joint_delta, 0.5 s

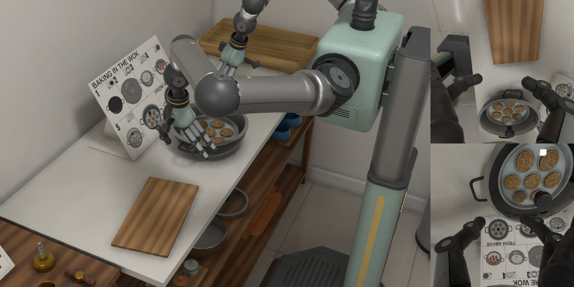R joints 120 19 -110 118 -71 6 97, 489 -50 218, 26 0 -97, -1 100 0, 52, tips 0 -36 145, 23 103 129, 0 34 147, -23 102 129. L joints 124 61 -119 118 -84 14 -36, 452 338 204, 0 1 -100, 100 1 0, 57, tips 0 38 135, 23 -100 131, 0 -37 137, -23 -101 131. Torso joints 747. Base. Camera -202 1440 1150, 35 -72 -59, -89 -45 1

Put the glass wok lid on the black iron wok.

R568603452554522560442499t500500500i500500500m500500500r500500500 L500500499498500500498501t500500500i500496497m500500500r500498498 B500500500
